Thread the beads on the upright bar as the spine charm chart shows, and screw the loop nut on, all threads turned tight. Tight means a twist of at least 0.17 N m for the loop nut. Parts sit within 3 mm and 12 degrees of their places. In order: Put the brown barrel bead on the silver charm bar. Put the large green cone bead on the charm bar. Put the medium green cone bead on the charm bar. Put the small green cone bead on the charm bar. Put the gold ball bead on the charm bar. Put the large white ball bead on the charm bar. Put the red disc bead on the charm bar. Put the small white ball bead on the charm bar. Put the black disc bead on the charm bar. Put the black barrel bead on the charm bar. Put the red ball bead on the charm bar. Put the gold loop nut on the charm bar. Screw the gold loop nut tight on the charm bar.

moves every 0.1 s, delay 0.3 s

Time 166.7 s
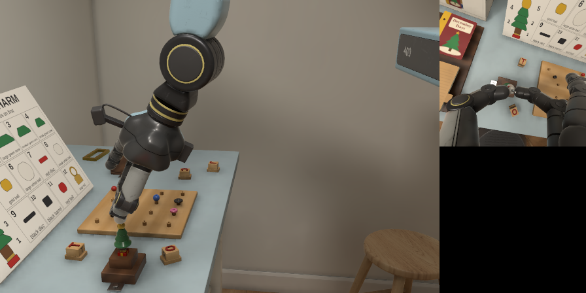C518 R458583422453588510492485598008t500482658i530610668m500513661r470610668e518410416

Rt500494500i500510493m500508500r500510493
Ri500512491r500512491
Rt500497500i500510492r500510492
Ri500506495r500506495
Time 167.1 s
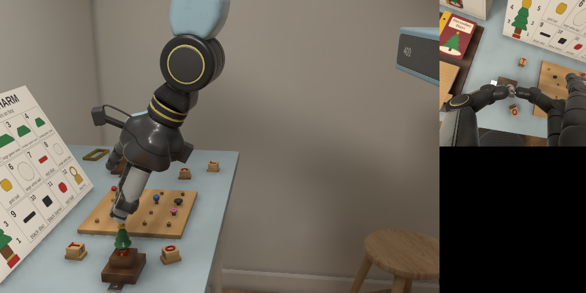C518 R458583422453588510492485598011t500480658i530610668m500514661r470610668e518410416

Ri500504497r500504497
Rt500501500
Ri500501499r500501499
hold
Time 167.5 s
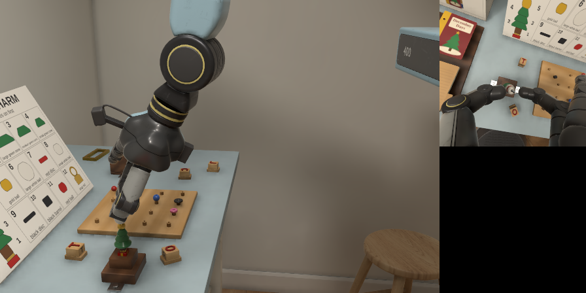C518 R458583422453588510492485598022t500476658i530622659m500521661r470622659e518410416

Ri500502498
hold
hold
R500492500
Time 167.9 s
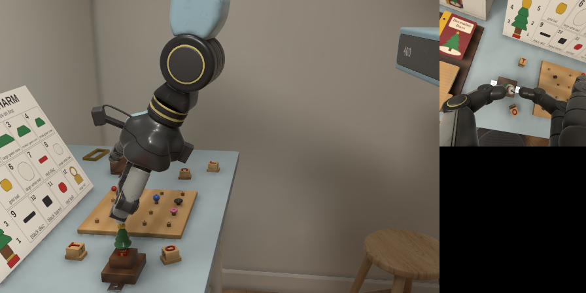C518 R458583422453588510492485598022t500476657i530623659m500521661r470624657e518410416

R500483500
R500472500
R501467502500501501500t500499500m500502499e524475494
R506466511500503504500t500496500m500504499
R514472522499505508500
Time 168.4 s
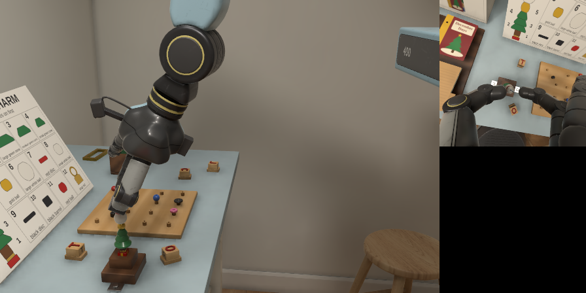C518 R458577422453588509492485598022t500476657i530623659m500521661r470624657e522405416

R521488535498509512500
R524505543498511513500
R524518545498513511500
R521523546498514509500
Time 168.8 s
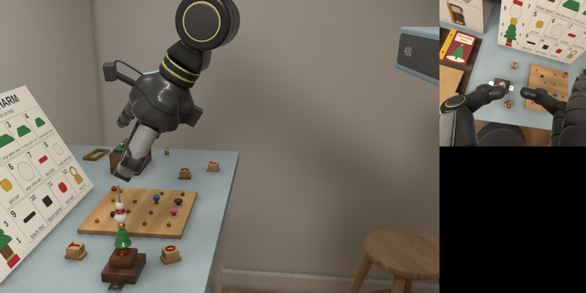C518 R462566428447584511498485599028t500473658i530623659m500524660r470624657e529397418

R519526547498515504500e474527521
R516528546497516499500e478524520
R512528544496516495500e484518523
R510527542495515491500
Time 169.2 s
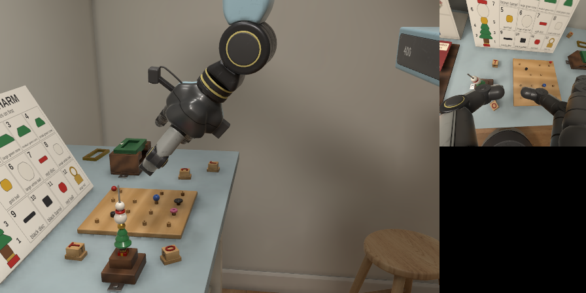C518 R472574449439576521521490597029t500473658i530623659m500525660r470624657e519406433

R507526539493513488500
R505523534492512486500
R503522530492511485500
R501521526491509485500
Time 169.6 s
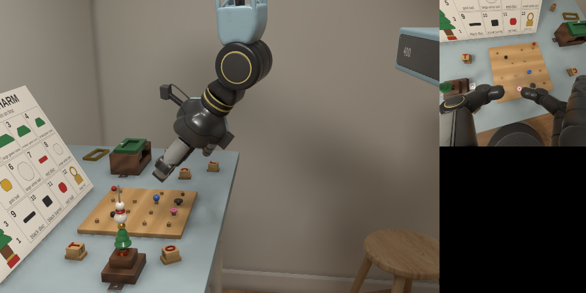C518 R476586466452584527540493591029t500473658i530623659m500525660r470624657e514412444

R500521525490509485500
R500521525490508486500
R500521521491507488500
R501521516493505490500
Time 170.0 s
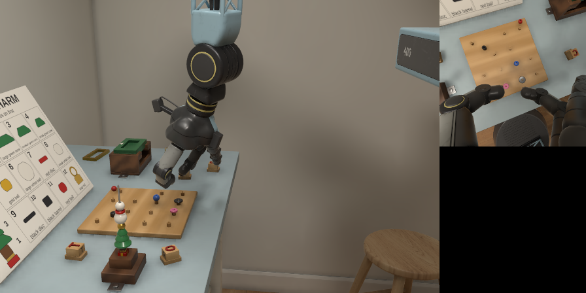C518 R477595478474594521552495586029t500473658i530623659m500525660r470624657e512416453

R500519510495503493500
R500517505497502496500
R500510502
R500505501
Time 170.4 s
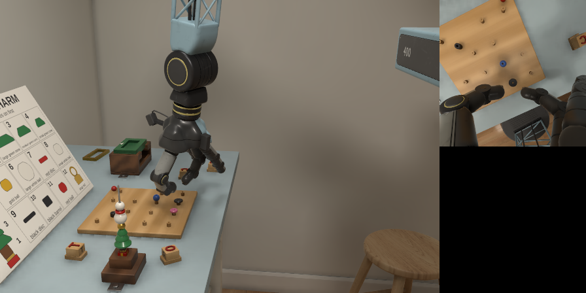C518 R478604484490599512557496582029t500473658i530623659m500525660r470624657e508423459

hold
hold
hold
hold
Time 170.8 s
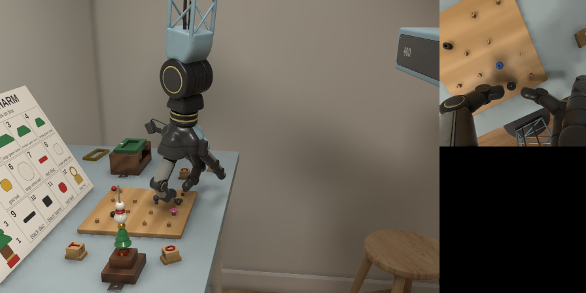C518 R477607485491599511558496581029t500473658i530623659m500525660r470624657e506426460

hold
R500503500
R500507500499500500500
R500510500
R500509500
R500507500
R500504500
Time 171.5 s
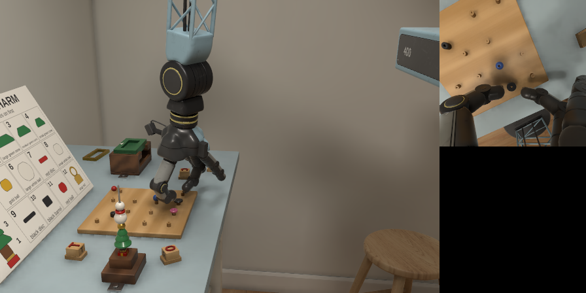C518 R477608485491599511558497581029t500473658i530623659m500525660r470624657e506428462

hold
hold
Rt500504500i500502498m500499500
Rt500507500m500495500
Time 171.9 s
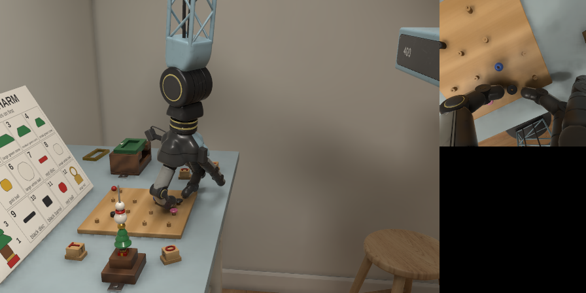C518 R477611485491599511558497581029t500473658i530623659m500525660r470624657e505430463

hold
Rm500495500
Rm500495500
Rt500502500m500495500
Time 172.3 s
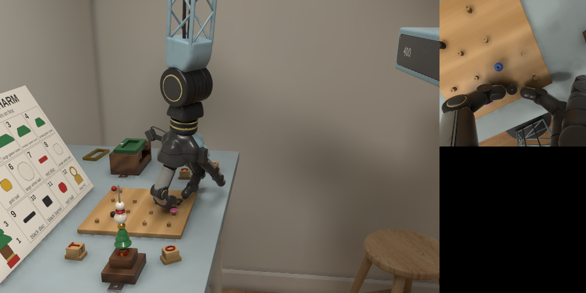C518 R477611485491599511558497581021t500478658i530622660m500522660r470624657e505430463

Rt500503500m500495500
Rt500503500m500495500
Rt500499500m500499500
Rt500500499i500501499m500498499r500497503
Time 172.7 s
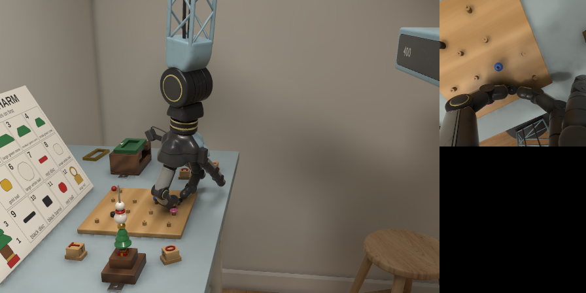C518 R477611485491599511558497581014t500480658i530622660m500517660r470624657e505430463

Ri500499500r500494505
Rt500502499i500499501m500498499r500494505
Ri500499500
Ri500501499r500496503
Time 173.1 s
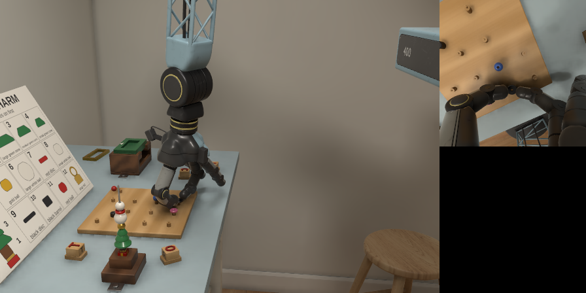C518 R477611485491599511558497581013t500480658i530621660m500516660r470624658e505430463

hold
Ri500496503m500496498r500497503
R500499500t500503499i500493505m500495498r500494504
R500497500i500492506r500493505
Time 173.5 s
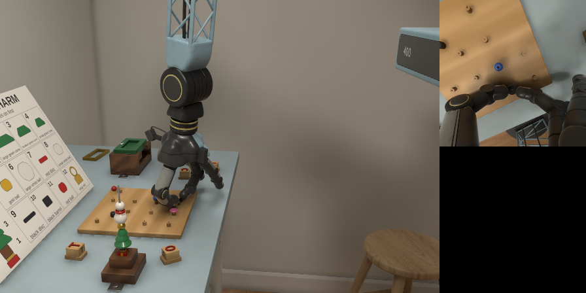C518 R477611485491599511558497581013t500480658i530619662m500516660r470616664e505430463

R500491500t500504498i500492505
R500485500i500492505r500493504
R500477498501499501500i500492505m500495497r500494504
R501472494503498503500i500492505r500494504
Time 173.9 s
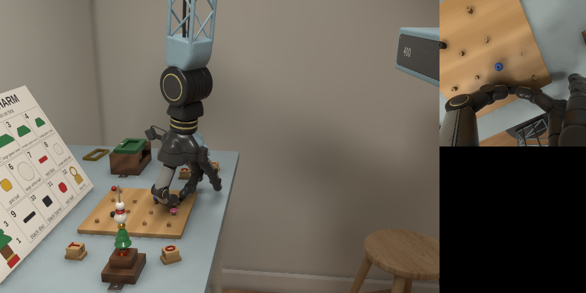C518 R477610485491599510558497581012t500480658i530611668m500515660r470610668e505428463

R501471488506495507500i500493504r500494503
R503473482508493511500r500497501
R503477477508491513500e512480491
R503479475508491514500i500498501r500497501
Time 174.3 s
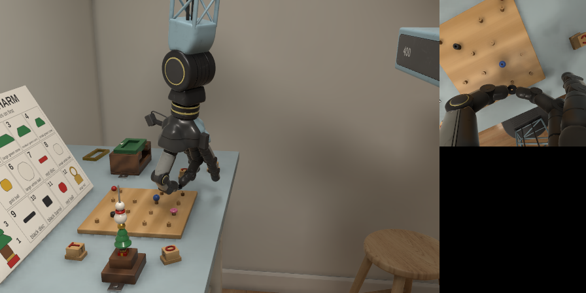C518 R477601483488598513557496582012t500480658i530603673m500515660r470604672e509422460

R501479472508490515500
R501479470507489515500
R499477467506487514500
R497476463505485511500
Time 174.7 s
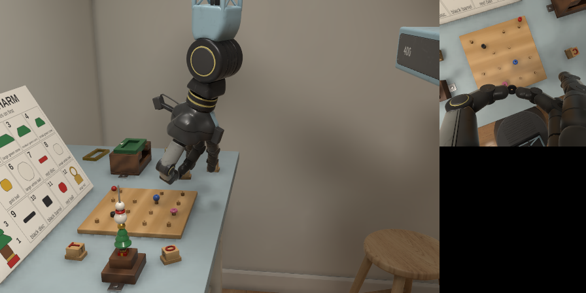C518 R478591474468592521547496588012t500480658i530599675m500515660r470600674e514413455

R493474458502483506500
R490473456500483501500
R487475458499484494500
R485479461498485489500e525474479
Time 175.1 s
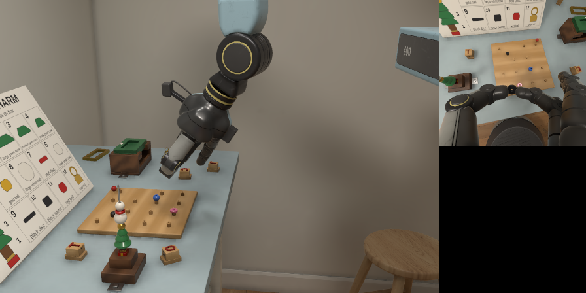C518 R476580458448583518526496596012t500480658i530598675m500515660r470598674e518406448

R484483465498487485500
R485486470498489483500
R485489472499491482500
R485491474500492483500
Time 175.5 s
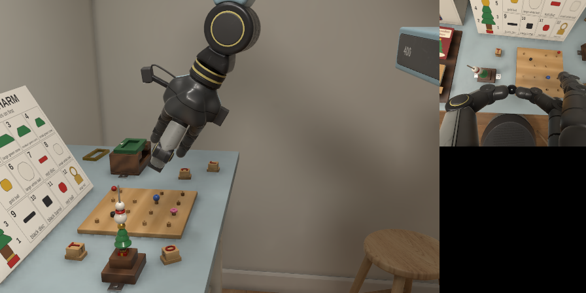C518 R472572443453588507507496600012t500480658i530598675m500515660r470598675e525398442

R486496475501493485500
R488500479501494487500
R491506484501496491500
R494508488500498494500
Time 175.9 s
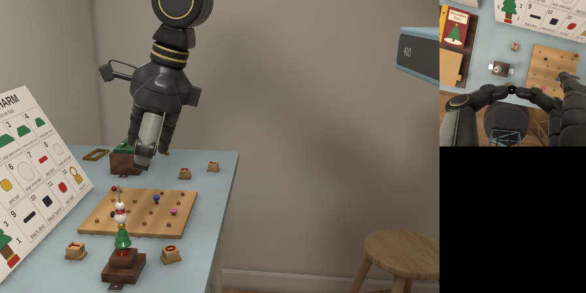C518 R466568431477597502492496600012t500480658i530598675m500515660r470598675e530395426

R498507493
R499503497
hold
hold
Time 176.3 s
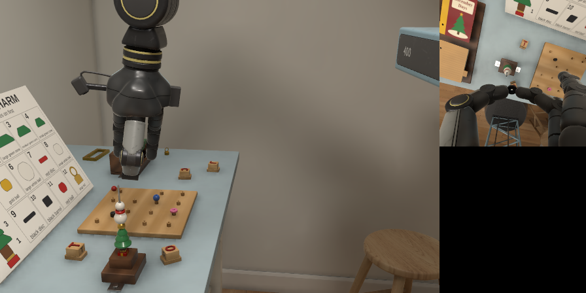C518 R464570425486599502488496599012t500480658i530598675m500515660r470598675e527399420

hold
hold
hold
R500500501
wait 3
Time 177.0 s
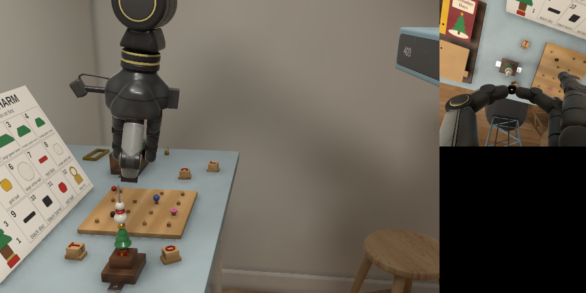C518 R464570425486599502488496599012t500480658i530598675m500515660r470598675e527399420

R493500496
R487501493
R486504492
R490507494
R496506497
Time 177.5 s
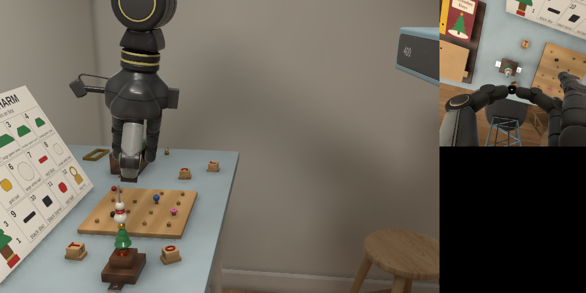C518 R463570425486599502488497599012t500480658i530598675m500515660r470598675e526400420

hold
R500499499
hold
hold
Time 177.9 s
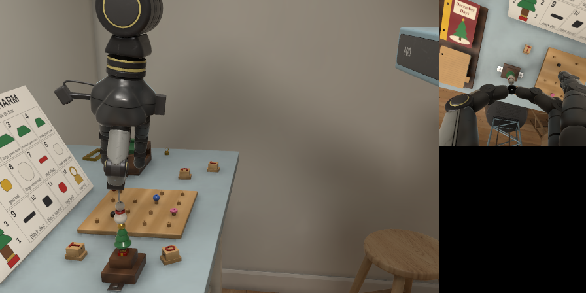C518 R458573422486599502488496599012t500480658i530598675m500515660r470598675e524403417

hold
R500501501
R500503501
R499506501
R499506501
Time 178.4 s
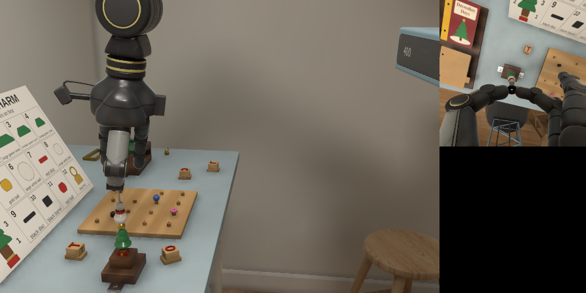C518 R458573422486599502488496599012t500480658i530598675m500515660r470598675e524403417

R500506501
R501506501
R501506500
R500506500
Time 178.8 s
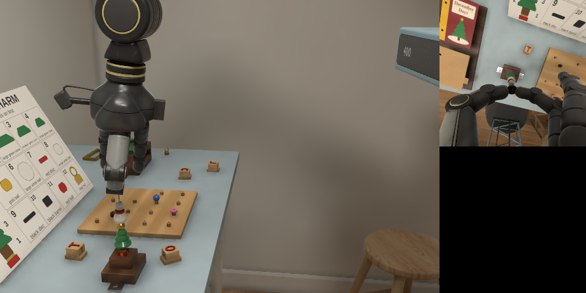C518 R458575423486599502488497599012t500480658i530598675m500515660r470598675e522404418

R500506500
R500506500
R500506500
R500506500
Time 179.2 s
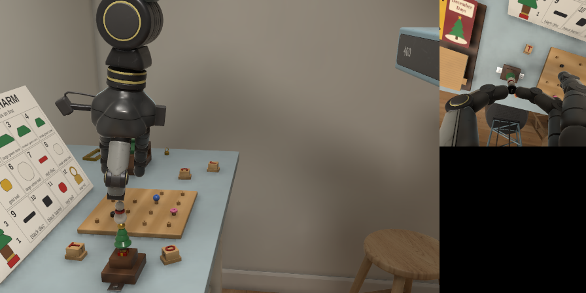C518 R458578423486599502488496599012t500480658i530598675m500515660r470598675e521406418

R500506500
R500505500t500502499i500499500m500496498
R500503500t500501500i500499500m500499500
Rt500499500i500501500m500501500
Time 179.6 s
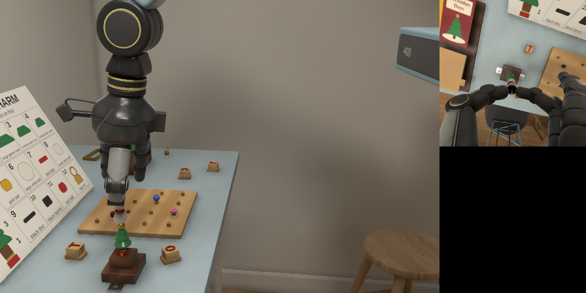C518 R458580423486599502488496599012t500480658i530598675m500515660r470598675e520408418

Ri500501500
Rt500498500m500502500
Rt500497500i500507496m500504500r500508496
Rt500494500i500515491m500507500r500515491
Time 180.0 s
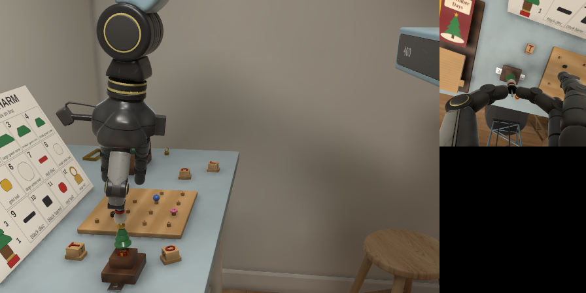C518 R458581423486599502488496599013t500480658i530599675m500516660r470598675e519409418

Rt500495500i500520487r500516490
Rt500497500r500515489
Ri500511491m500502500r500511492
Ri500507494r500508494
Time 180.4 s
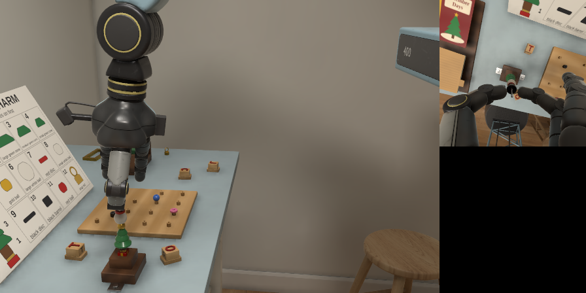C518 R458581423486599502488496599023t500475658i530612667m500522660r470610668e519409418

Rr500505496
Ri500503497r500504497
hold
hold
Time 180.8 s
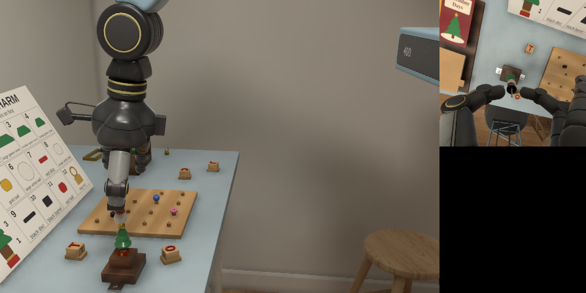C518 R458581423486599502488496599026t500474658i530623658m500523660r470622659e519408418

R500492501
R500482501t500502500m500498500
R500470500m500498499
R501465502500500501500t500503499i500496503m500495498r500496504
R499469512500501508500t500499500i500501500m500500501r500500499
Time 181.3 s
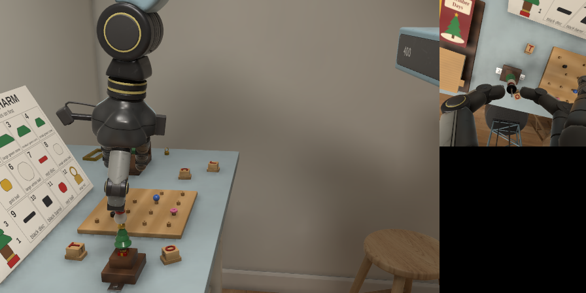C518 R458579423486599502488497599026t500474658i530624657m500523660r470625657e521406418

R498479523500503514500t500501499i500499501m500498499r500499501
R497492531500504518500t500501500i500502499m500501501r500502498
R495501535501504520500t500501500m500499500
R493511538502505520500t500502499i500495504m500496499r500496504e487508544
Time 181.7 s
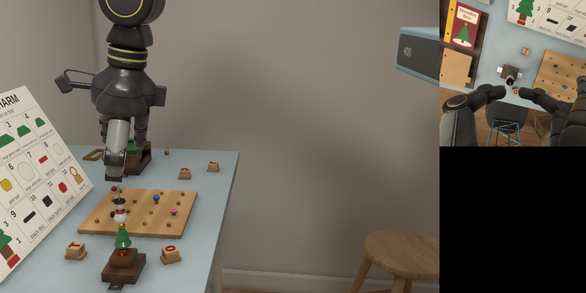C518 R458566426479598502490496599022t500475658i530624657m500521660r470622659e529397422

R492519542502506519500t500501500i500499500m500500501r500501499e478519541
R490529543502506516500i500501499e470530533
R487536541503506511500e466538524
R485542539503507505500e466542513
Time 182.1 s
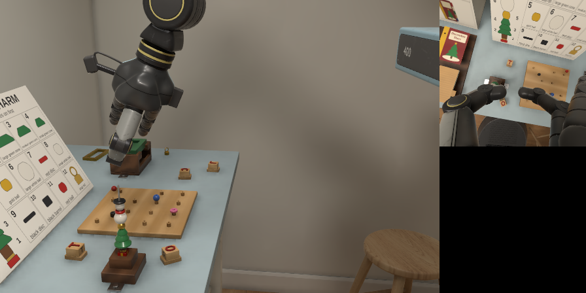C518 R455567440454589506497492600019t500477657i530622660m500519659r470623659e525399438

R484545537503508500500m500501500e468542506
R484546534503508495500
R485545530503507493500
R488542523502505493500
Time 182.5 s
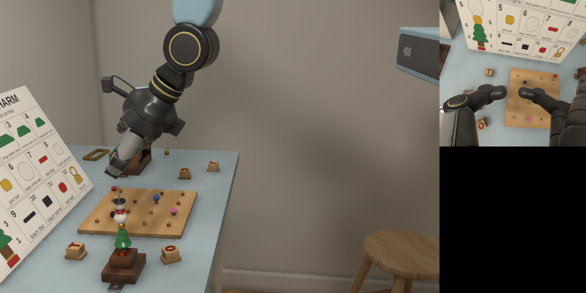C518 R449582457445582513507489599020t500477657i530625657m500520660r470625657e512414445

R491538517501504495500
R495529510500503497500
R498521504500502498500
R500511500
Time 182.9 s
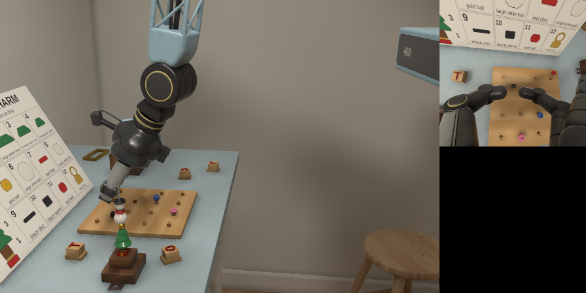C518 R443600468454586520514485598021t500477657i530625657m500521660r470625657e503430444

R500505499
hold
R500500501
hold
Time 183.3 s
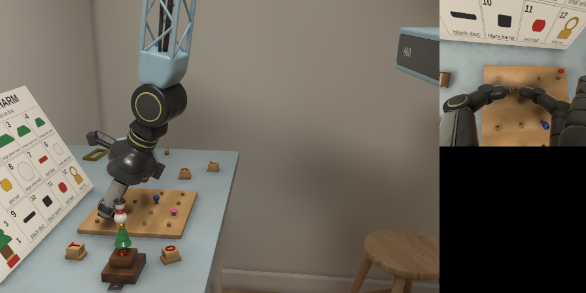C518 R442607470457588521516485597021t500477657i530625657m500521660r470625657e500435444

hold
hold
R500502500
R499506501
R499509502
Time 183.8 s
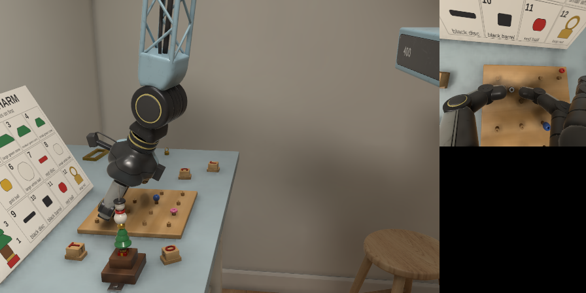C518 R442608470457588521516485597021t500477657i530625657m500521660r470625657e500435444

R500509502
R501507501
R501505501
R500504501
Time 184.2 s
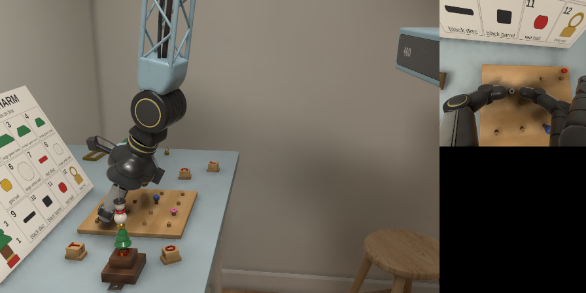C518 R442610470457588521516484597021t500477657i530625657m500521660r470625657e499437444

R500503501
hold
Rt500499502
Rt500502502m500496500
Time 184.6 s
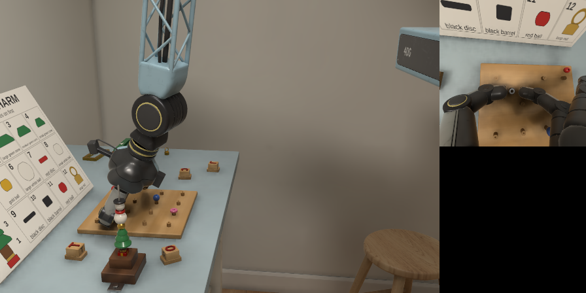C518 R442612470456587521516485597020t500477657i530625657m500521660r470625657e498439445

R500501502t500504502m500495500
Rt500504501m500495500
Rt500503501m500495500
Rt500503501m500495500
Rm500495500
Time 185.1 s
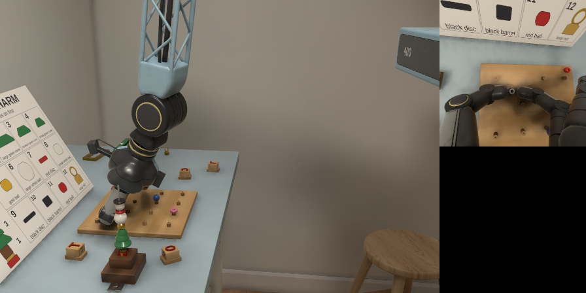C518 R442612471456588521516485597013t500481657i530625657m500517660r470625657e498439446

R500501500t500503500m500495500
Rt500500499i500499501m500498498r500499501
R500501500i500496504m500498498r500495504
Ri500495505r500493506
